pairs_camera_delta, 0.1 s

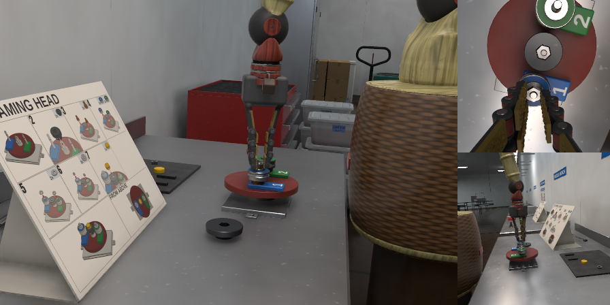R 68 13 1067, -5 97 23, 100 3 8, 16. Camera 373, 5 -97 -23

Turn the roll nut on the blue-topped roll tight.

position x=-1 y=-1 z=+0 rotation rx=-1.2 ry=+22.6 rz=+5.9 grip=+10
